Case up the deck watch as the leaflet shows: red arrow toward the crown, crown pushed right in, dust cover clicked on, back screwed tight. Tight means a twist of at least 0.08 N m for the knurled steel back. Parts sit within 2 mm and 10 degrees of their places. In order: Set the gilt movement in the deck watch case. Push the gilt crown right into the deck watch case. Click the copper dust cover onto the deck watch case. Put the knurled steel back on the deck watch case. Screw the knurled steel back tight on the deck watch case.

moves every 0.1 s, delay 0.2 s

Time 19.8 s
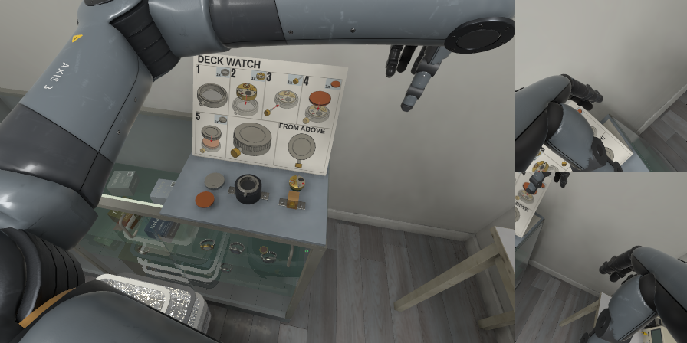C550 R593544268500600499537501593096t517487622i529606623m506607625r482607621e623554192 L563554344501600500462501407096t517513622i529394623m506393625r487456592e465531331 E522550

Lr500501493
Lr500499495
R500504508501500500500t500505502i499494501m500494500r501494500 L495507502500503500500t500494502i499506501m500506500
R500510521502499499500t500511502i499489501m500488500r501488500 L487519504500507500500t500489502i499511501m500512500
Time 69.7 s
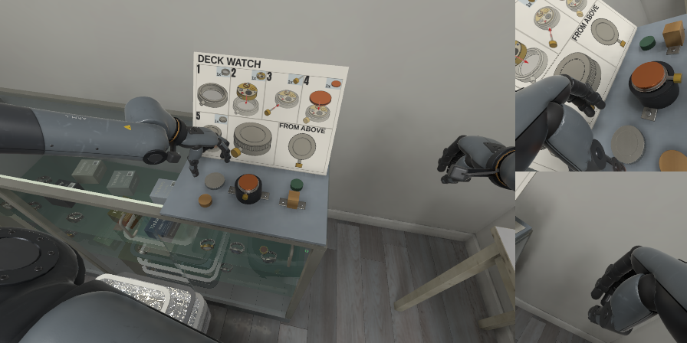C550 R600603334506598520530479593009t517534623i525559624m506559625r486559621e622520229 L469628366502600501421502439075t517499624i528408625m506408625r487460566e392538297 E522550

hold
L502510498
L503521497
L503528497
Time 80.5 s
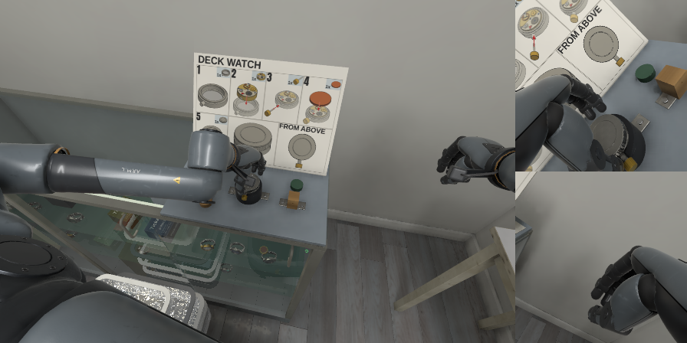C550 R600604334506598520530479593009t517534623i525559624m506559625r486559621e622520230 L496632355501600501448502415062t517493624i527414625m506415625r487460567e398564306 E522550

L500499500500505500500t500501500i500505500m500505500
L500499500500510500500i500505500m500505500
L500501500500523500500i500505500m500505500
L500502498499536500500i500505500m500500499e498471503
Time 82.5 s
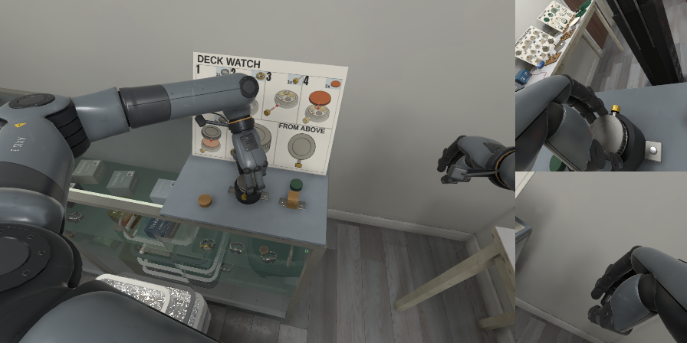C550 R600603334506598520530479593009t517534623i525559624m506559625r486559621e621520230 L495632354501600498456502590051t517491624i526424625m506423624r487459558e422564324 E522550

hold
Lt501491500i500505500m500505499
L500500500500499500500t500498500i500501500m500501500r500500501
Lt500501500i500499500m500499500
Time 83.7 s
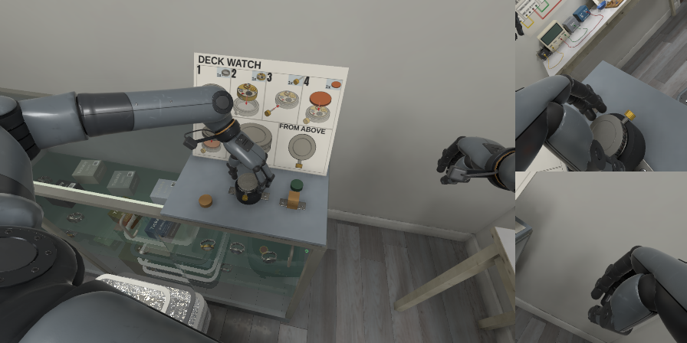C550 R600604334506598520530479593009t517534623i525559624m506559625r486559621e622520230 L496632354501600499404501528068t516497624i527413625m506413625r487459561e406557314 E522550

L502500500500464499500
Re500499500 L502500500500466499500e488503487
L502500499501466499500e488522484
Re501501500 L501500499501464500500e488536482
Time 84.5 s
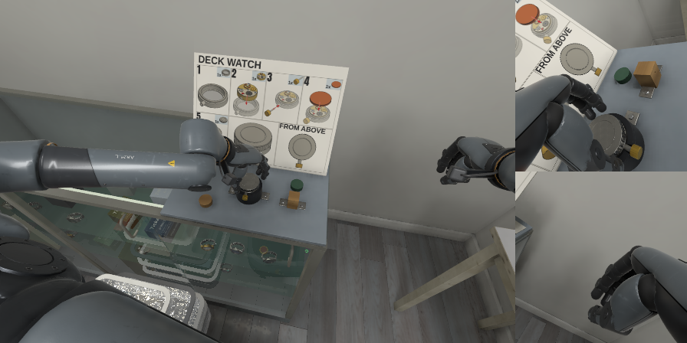C550 R600604334506598520530479593009t517534623i525559624m506559625r486559621e622520230 L496632355501600500435501424065t516495624i527413625m506413625r487460566e397567303 E522550

L500500501501494500500
hold
hold
L499500499500501500500t500496500i500503500m500505500
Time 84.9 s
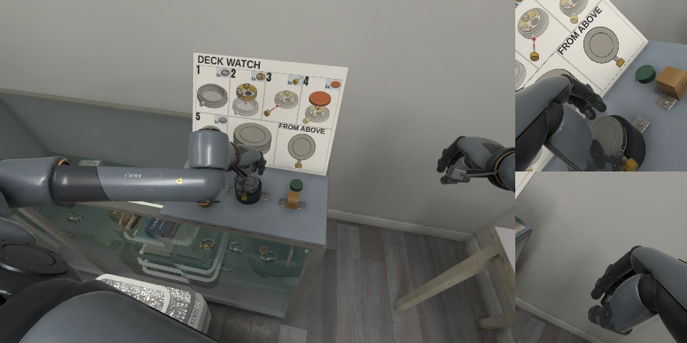C550 R600604334506598520530479593009t517534623i525559624m506559625r486559621e622520230 L496632355501600501449502414065t516495624i527413625m506413625r487460566e398571303 E522550

L500500499500502500500
Lt500496500i500503500m500505500
L501500500500502500500t500496500i500504500m500506500
L500500500500505500500t501501500m500506500
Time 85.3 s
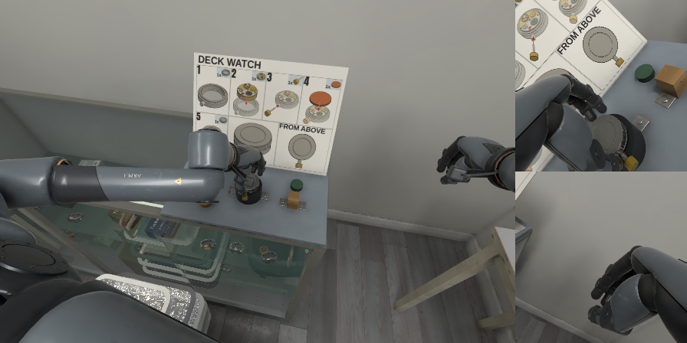C550 R600604334506598520530479593009t517534623i525559624m506559625r486559621e622520230 L496632355501600501448502415059t516492624i527416625m506418625r487460566e398571303 E522550

L500500500500510500500i500504500m500506500
L500500499500524500500i500505500m500500499
L500501498499537500500
L499500499499541500500i500505500
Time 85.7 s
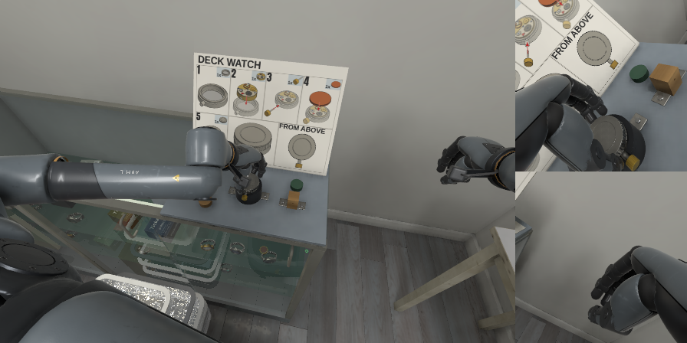C550 R600604334506598520530479593009t517534623i525559624m506559625r486559621e622520230 L496632355501600501433502426055t517493624i527420625m506422625r487460566e397567303 E522550

L499499500500539499500i499506500
L499499500500537499500t500496500i500503499m500502500
L499500499499537499500t500491500i500505499m500504500r500500498
L499499498499539500500t500485499i500507498m500506499r500500497
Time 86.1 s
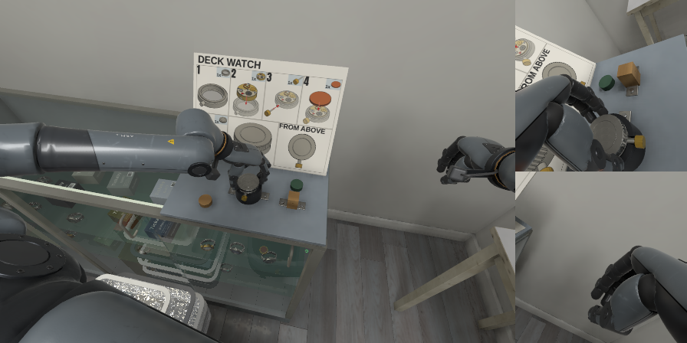C550 R600604334506598520530479593009t517534623i525559624m506559625r486559621e622520230 L496632355501600501403501475054t517493624i526423625m506421624r487460566e398556307 E522550

L499499498499541499500
L499499499499546499500t501486499i499509499m500507499r500500497
L500499499499552499500r500500497e532517524
L500499499499556500500i499510499
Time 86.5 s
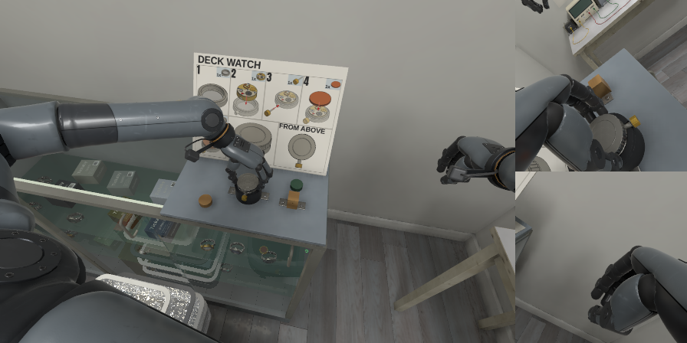C550 R600604334506598520530479593009t517534623i525559624m506559625r486559621e622520230 L496632354502600500406502534051t517490624i526423625m506422624r487460563e406561314 E522550

L499499499500556500500r500500497
L499499500499540500500
L500499500499518501500
L499499499i499509499r500499498
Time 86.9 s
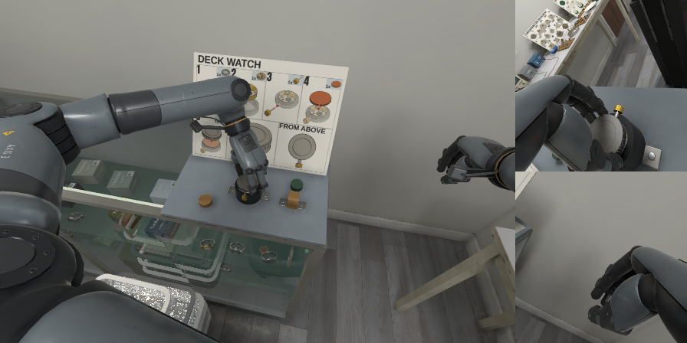C550 R600604334506598520530479593009t517534623i525559624m506559625r486559621e621520229 L495632354502600498453502588051t517491624i526423625m506423625r487460560e420566323 E522550

hold
hold
Lr500499499
Lt501491500i500506499m500504499
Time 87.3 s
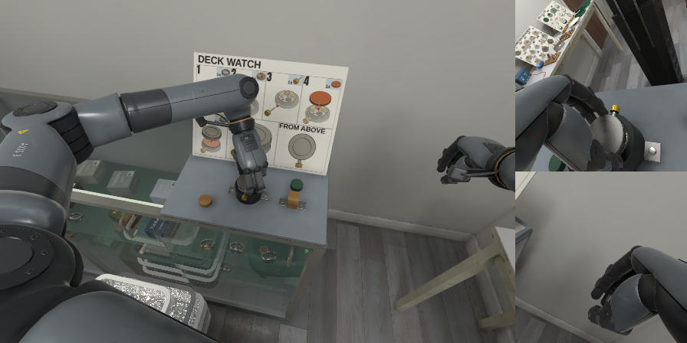C550 R600604334506598520530479593009t517534623i525559624m506559625r486559621e622520230 L495632354501600498456502590051t517491624i526424625m506423625r487459558e422567323 E522550

L500499500500499500500t500498500i500501500m500501500
Lt500501500i500499500m500499500r500501501
L500499499500499500500t500501500i500498500m500498500
L500499499500493500500t500502500i500498500m500498500
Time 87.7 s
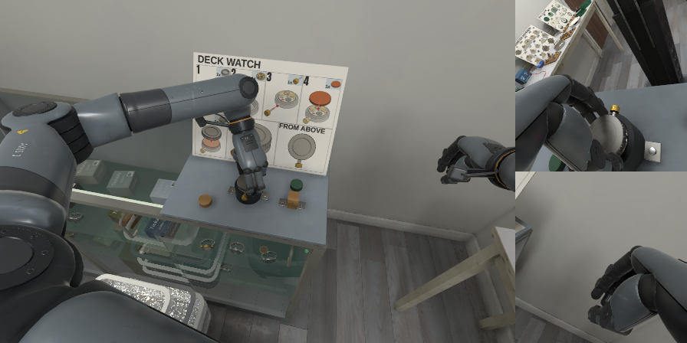C550 R600604334506598520530479593009t517534623i525559624m506559625r486559621e622520229 L495632354501600498455502589054t517492624i526423625m506422625r487458557e422566323 E522550

L501500500500476500500t500502500i500497500m500497500
L501500500500460500500t500505500i501492500m500492500r500500502e469489484
L500500499501453500500t500504500i501492500r500501505
L500500499501451500500t500501500r500501506
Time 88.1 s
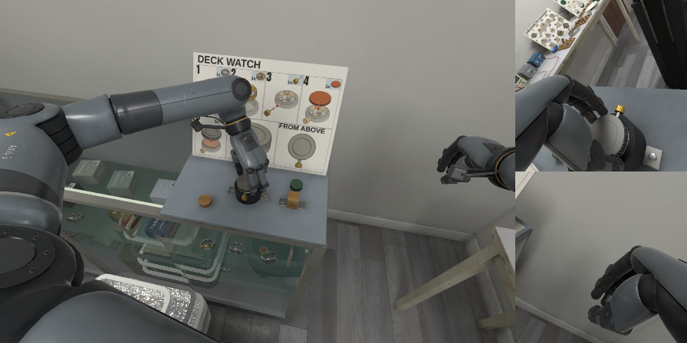C550 R600604334506598520530479593009t517534623i525559624m506559625r486559621e621520229 L496632354501600498429502571060t517495624i527418625m506418625r487459558e414565320 E522550

L500500500500451500500t500498500r500500506
L501500501500453500500t500497500
L501500501501457500500
L502500500501461499500r500500501
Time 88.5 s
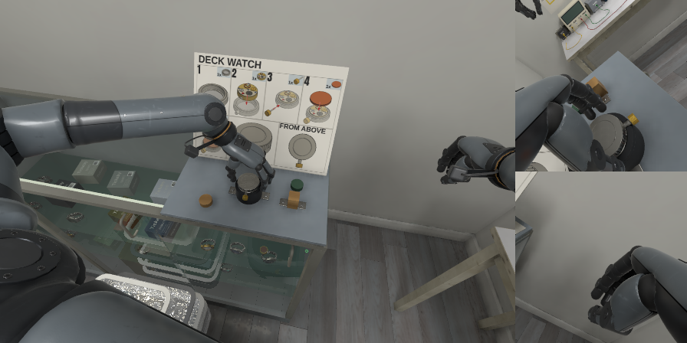C550 R600604334506598520530479593009t517534623i525559624m506559625r486559621e622520230 L496632355500600499400500508066t517496624i527413625m506413625r487460566e402557311 E522550

L502500499500463499500t500499500e487515483
L502499499501462499500e488536479
L500500500501459500500
L500499502501455500500
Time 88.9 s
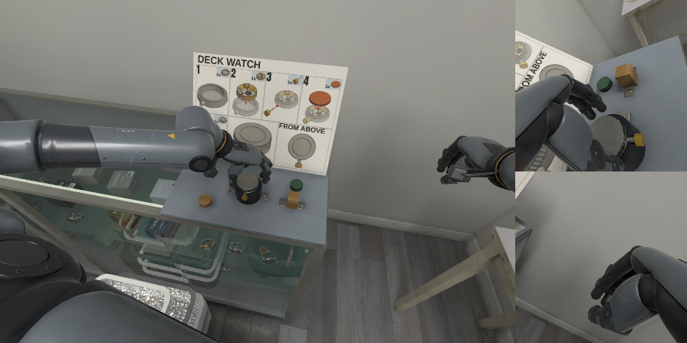C550 R600604334506598520530479593009t517534623i525559624m506559625r486559621e622520230 L496632354501600500412501453065t517494624i527413625m506413625r487460566e396562304 E522550

L500499502501459500500
L501499501502475500500
hold
hold
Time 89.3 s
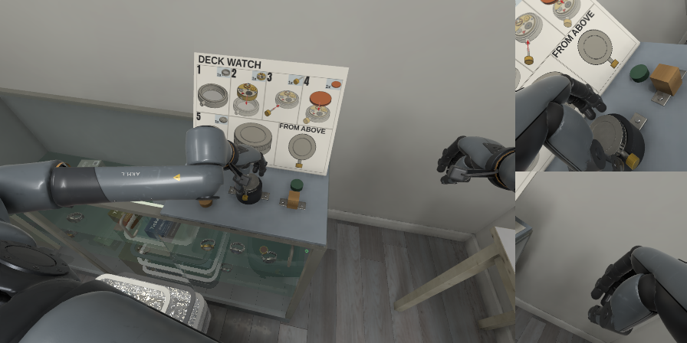C550 R600604334506598520530479593009t517534623i525559624m506559625r486559621e622520230 L496632355502600501448502415065t517494624i527413625m506413625r487460566e398575301 E522550

L499500500500500500500
L499500500t500497500i500502500m500504500
L500500500500501500500t500495500i500503500m500505500
Lm500505500
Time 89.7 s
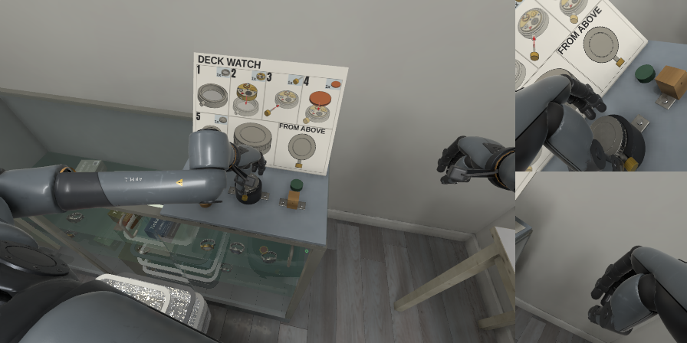C550 R600604334506598520530479593009t517534623i525559624m506559625r486559621e622520230 L496632355501600501449502414064t517494624i527413625m506414625r487460566e398576301 E522550

L500500500500502500500t500501500i500503500m500505500
L500500500500503500500i500504500m500505500
L500500500500505500500m500505500
L500500500500512500500i500504500m500501500
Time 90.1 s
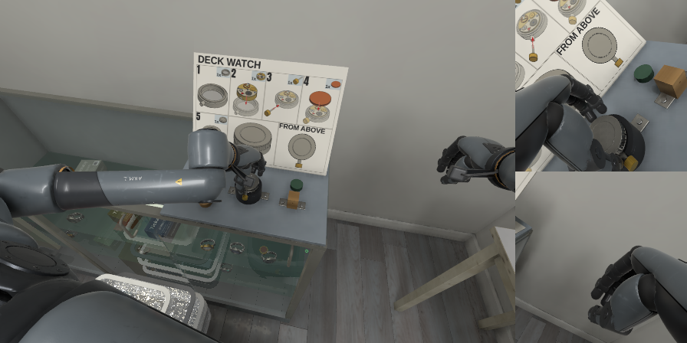C550 R600604334506598520530479593009t517534623i525559624m506559625r486559621e622520230 L496632355501600502446502416057t517492624i527417625m506420625r487460566e398575301 E522550

L500501499500528500500i500505500
L500501498499541500500i500505500
L499500498499543500500i499506500
L499499500500540499500i499506500
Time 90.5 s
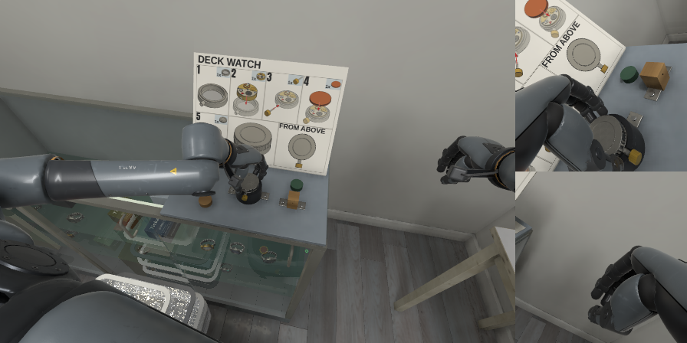C550 R600604334506598520530479593009t517534623i525559624m506559625r486559621e622520230 L496632355501600501419501441055t517493624i526422625m506421625r487460566e396566303 E522550

L499499500500538499500t500496500i500503499m500503499
L498499499499539499500t500490500i500505499m500505499r500500498
L499499499499542500500t500485499i500507498m500507498r500500497
L500499499499546499500
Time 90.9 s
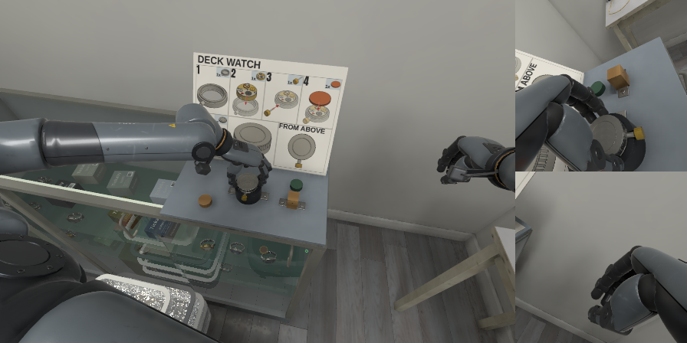C550 R600604334506598520530479593009t517534623i525559624m506559625r486559621e621520230 L496632355501600501400501495053t517492624i526423625m506422624r487460566e399559308 E522550

L499499499499550499500t501486499i499510499m500507499r500500497
L499499499499554500500r500500497
L499499499499556500500t501487499e543512527
L500499500499548500500r500500497
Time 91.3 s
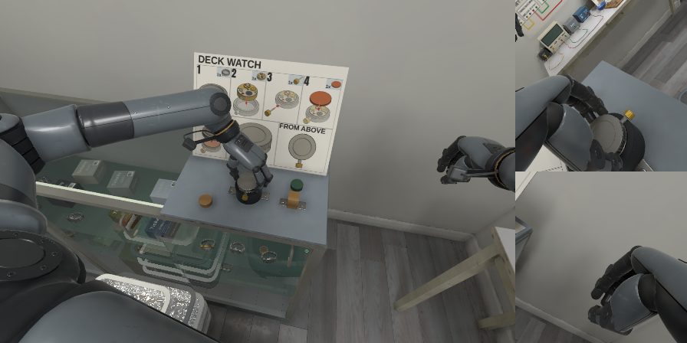C550 R600604334506598520530479593009t517534623i525559624m506559625r486559621e622520229 L496632354502600499422502562051t517491624i526424625m506423625r487460562e412567317 E522550

L500498500500527500500
hold
L499499499500501501500i499509498r500499498
hold
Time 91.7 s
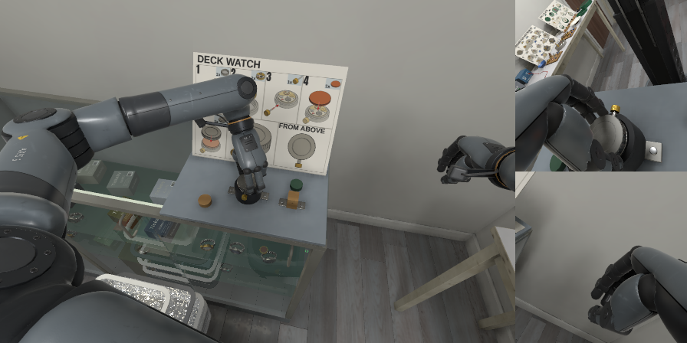C550 R600604334506598520530479593009t517534623i525559624m506559625r486559621e621520229 L495632354502600499456502590051t517491624i526424625m506423625r487460559e421569322 E522550

hold
Lr500499499
Lt501491500i500505499m500504499
Lt500498500i500501500m500501500r500500501
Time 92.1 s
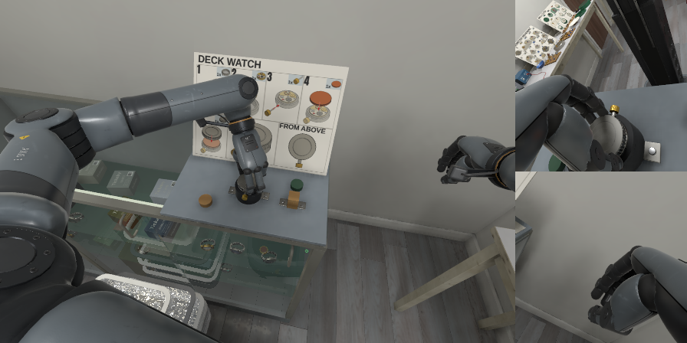C550 R600604334506598520530479593009t517534623i525559624m506559625r486559621e622520229 L495632354501600498456502590051t517492623i526425625m506424625r487458558e422569323 E522550

L500499500500499500500t500501500i500499500m500499500r500501501
L500499500500498500500t500501500i500498500m500498500
L500499500500491500500t500502500i500498500m500498500
L500500499500474500500t500502500i500498500m500497500
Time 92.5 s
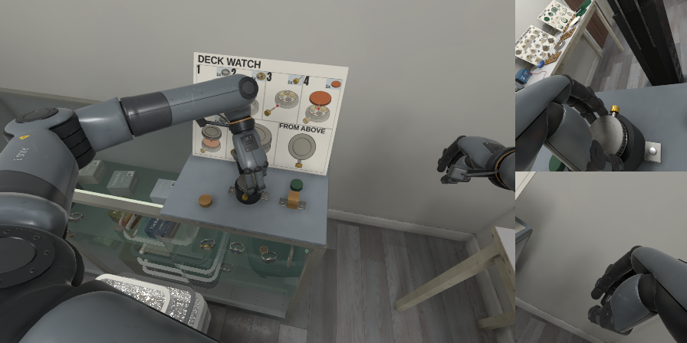C550 R600604334506598520530479593009t517534623i525559624m506559625r486559621e622520229 L495632354501600498455502589055t516493624i526423625m506422625r487459558e422569323 E522550

L501501499500459500500t500505500i501491500m500491500r500500502
L500500499500453500500t500503500i501491500r500501505
L500499499500452500500t500501500r500501506e466482478
L500500500501452500500t500498500r500500505
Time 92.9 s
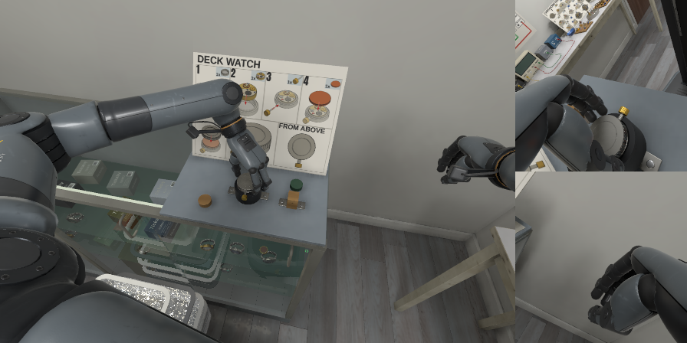C550 R600604334506598520530479593009t517534623i525559624m506559625r486559621e622520229 L496632354501600499417502555066t516497624i527415625m506414625r487459560e410567316 E522550

L501501501501453500500t500497500r500500504
L501501500500457500500
L502500500500460500500e484499483
L502500499501461499500e487521480
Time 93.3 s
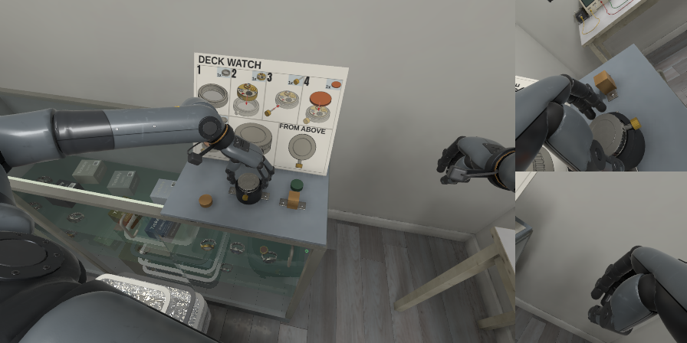C550 R600604334506598520530479593009t517534623i525559624m506559625r486559621e622520230 L496632355501600500400501491066t516495624i527413625m506413625r487460566e400559308 E522550

L501500499501459499500e490541476
L500500500501456500500
L500500502501454500500
L501499502501463500500
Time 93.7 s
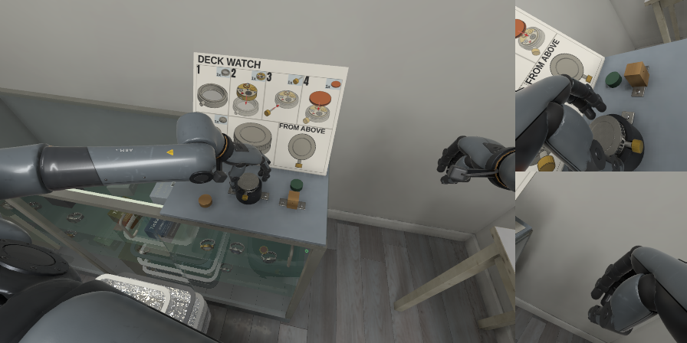C550 R600604334506598520530479593009t517534623i525559624m506559625r486559621e622520230 L496632355501600500423501436065t516494624i527413625m506413625r487460567e396572300 E522550

L501499501501481500500
hold
hold
hold
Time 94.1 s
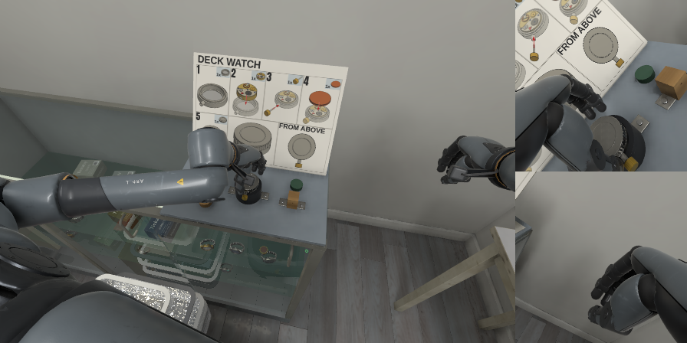C550 R600604334506598520530479593009t517534623i525559624m506559625r486559621e621520230 L496631355501600501449502414065t516494624i527413625m506413625r487460567e398580298 E522550

hold
Lt500497500i500502500m500503500
L501501500500501500500t500495500i500504500m500505500
L501501500500502500500i500504500m500505500
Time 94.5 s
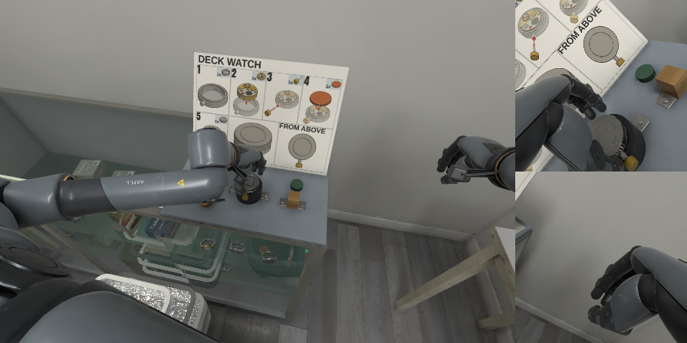C550 R600604334506598520530479593009t517534623i525559624m506559625r486559621e622520230 L496632355501600501449502414064t516494624i527413625m506413625r487460567e399580298 E522550

L500500500500502500500t500495500i500504500m500505500
L499499500500505500500t501500500i500505500m500505500
L499500500500511500500m500505500
L500501499500527500500t500501500i500505500m500505500
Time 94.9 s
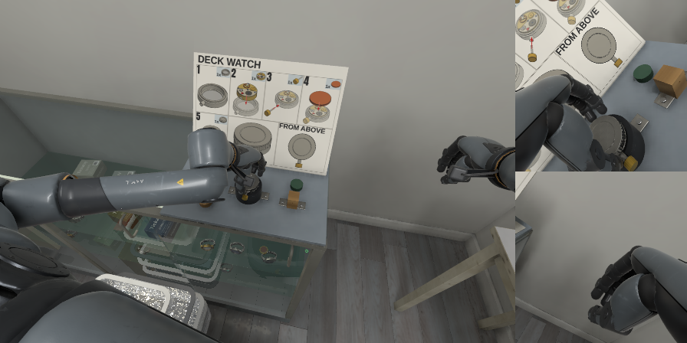C550 R600604334506598520530479593009t517534623i525559624m506559625r486559621e622520230 L496632355501600501445502417056t517491624i527418625m506419625r487460567e398580298 E522550

L501501498499543500500i500505500m500500499
L499500499499547500500i500505500
L498499500500543499500i500502500m500499500
L498499500500542499500t500494500i500502500m500504500
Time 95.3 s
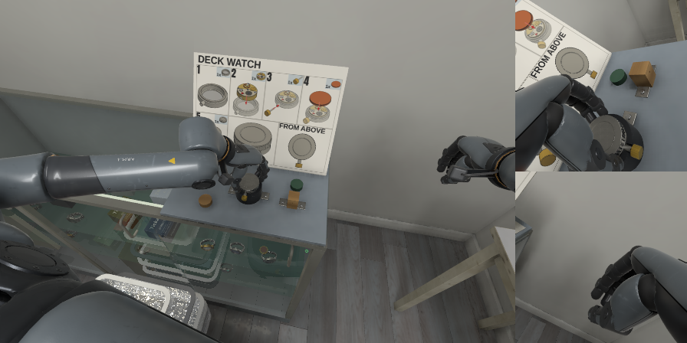C550 R600604334506598520530479593009t517534623i525559624m506559625r486559621e622520230 L496632354500600500410501456054t517493624i526423625m506421624r487460567e396567303 E522550

L499500499499543499500t500489499i500505499m500506499r500500497
L500499499499545499500t501485499i499508498m500508498
L499499499499548499500m500506499r500500497
L499499499499553499500t501486499i499509499m500507499r500500497
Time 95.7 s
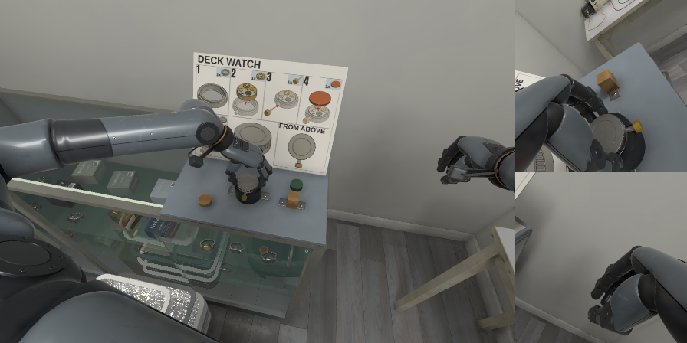C550 R600604334506598520530479593009t517534623i525559624m506559625r486559621e622520230 L496632354501600500401501517051t517490623i526423625m506422624r487460564e402565310 E522550

L499499499499555500500r500500497e541514527
L499499499499555500500r500500497
L500499499499540500500
L500499499500518501500r500499497
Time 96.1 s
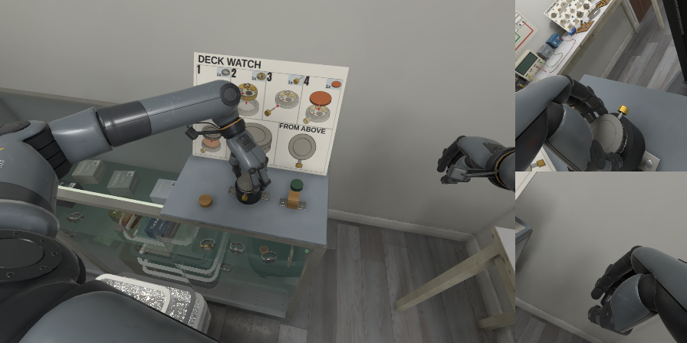C550 R600604334506598520530479593009t517534623i525559624m506559625r486559621e622520229 L495632354502600499442502582051t517490623i526423625m506423625r487460561e418572320 E522550

L499499499500505501500
hold
Lr500499498
hold
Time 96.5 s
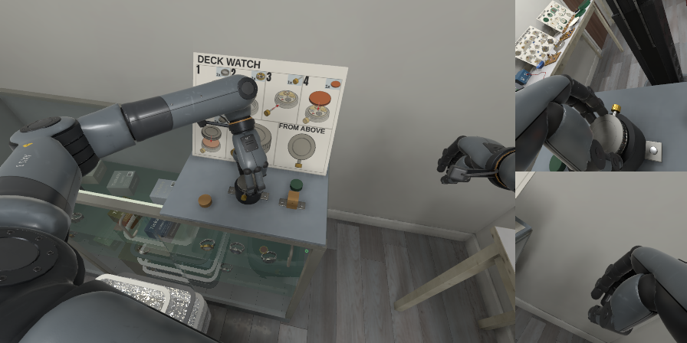C550 R600604334506598520530479593009t517534623i525559624m506559625r486559621e622520230 L495632354501600498456502590051t517490623i526423625m506423625r487459558e422572322 E522550

hold
hold
L500499500500499500500t501487500i499508499r500499500
Lt500494500i500503500m500503500
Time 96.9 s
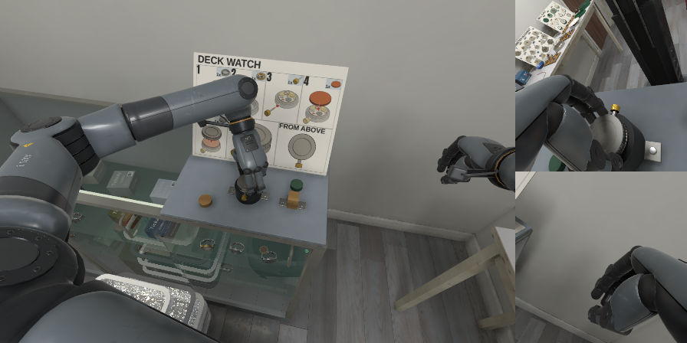C550 R600604334506598520530479593009t517534623i525559624m506559625r486559621e621520229 L495632354501600498456502590051t517490623i526423625m506423625r487458556e422572322 E522550

L499499500500498500500t500500499i500499500m500499500r500501500
L500500499500495500500t500501500r500501500
L501500499500480500500t500501500i500498500m500498500
L501499499500463500500t500502500i500498500m500498500e470492485
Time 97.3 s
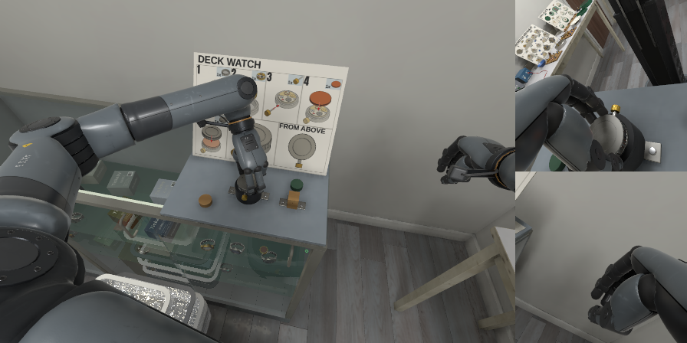C550 R600604334506598520530479593009t517534623i525559624m506559625r486559621e622520229 L495632354501600498452502588054t517492623i526422625m506422625r487458557e421572321 E522550

L500499499500454500500t501503500i500496500m500496500
L500500499500452500500t501505500i501491500m500492500r500501504
L500500500500451500500t500502500i501493500r500502506
L501500501501452500500t500499500r500502506
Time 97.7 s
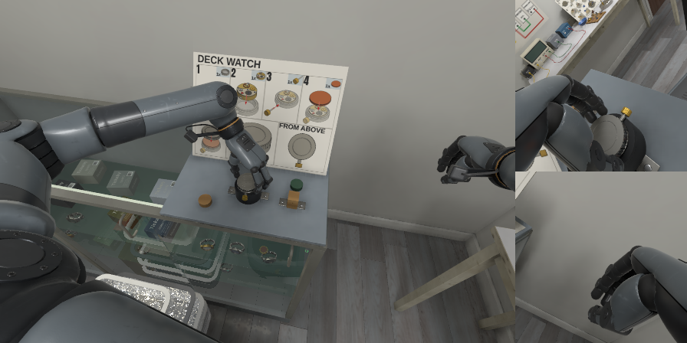C550 R600603334506598520530479593009t517534623i525559624m506559625r486559621e622520229 L496632354501600499410502545062t517496623i527417625m506417625r487459557e408568314 E522550

L501500501501454500500t500497500r500500506
L502500500500457500500e482493482
L502500499500458499500r500499503e487520478
L502499500501457499500
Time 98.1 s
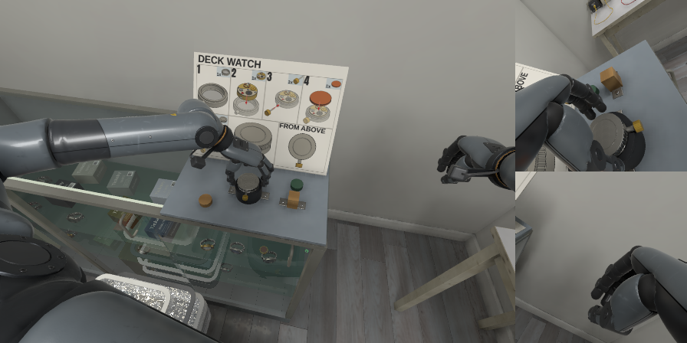C550 R600603334506598520530479593009t517534623i525559624m506559625r486559621e622520230 L496632355501600500402500479065t517495623i527413625m506413625r487460565e398563306 E522550

L500500500501455500500r500500501e499539481
L501499501501454500500
L501499502502463500500
L501499501502481500500
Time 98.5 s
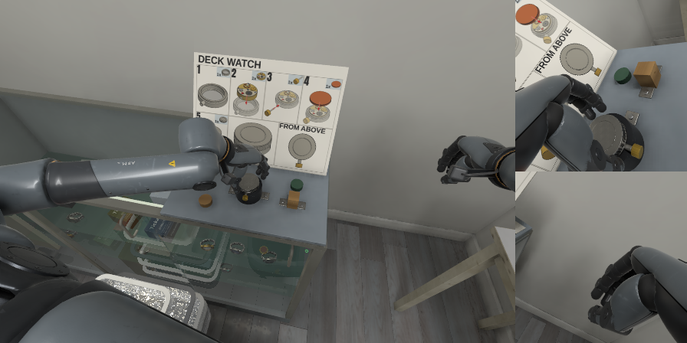C550 R600603334506598520530479593009t517534623i525559624m506559625r486559621e622520230 L496632355501600500435501424065t517494623i527413625m506413625r487460567e398578298 E522550

hold
hold
hold
hold
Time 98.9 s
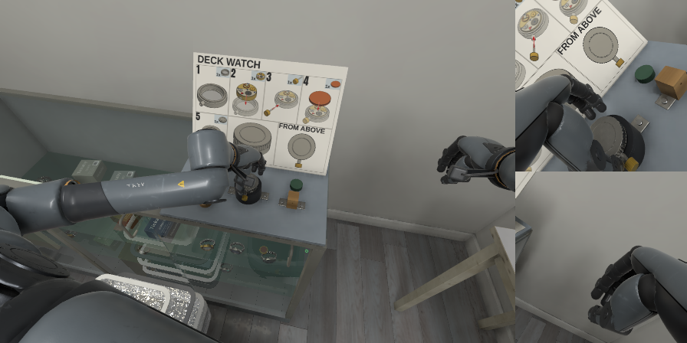C550 R600604334506598520530479593009t517534623i525559624m506559625r486559621e621520230 L496632355502600502449502414065t517494623i527413625m506413625r487460567e399583297 E522550

Lt500496500i500502500m500503500
L501500500500501500500t500494500i500504500m500505500
Lm500505500
L500500500500502500500t500499500i500504500m500505500
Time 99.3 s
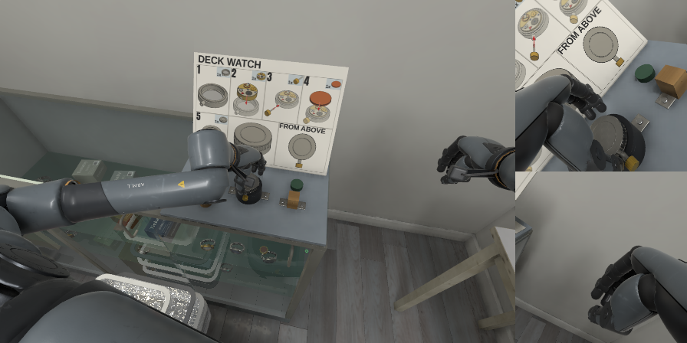C550 R600604334506598520530479593009t517534623i525559624m506559625r486559621e622520230 L496632355501600502448502415060t517492623i527415625m506415625r487460567e399583297 E522550

L500500500500505500500i500504500m500505500
L500500500500511500500i500504500m500505500
L500501499499526500500i500505500m500502500
L499501498499542500500i500505499m500500499
